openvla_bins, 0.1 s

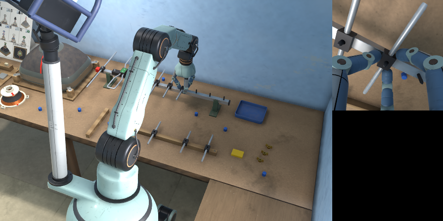R 82 -108 1748, -3 71 70, 92 29 -25, 28, tips 0 -20 146, 20 11 147, -20 11 147. Base. Camera 1915, 0 -74 -68

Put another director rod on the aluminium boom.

127 127 127 128 128 128 51 128 128 128 128 128 128 128 128 128 128 128 128
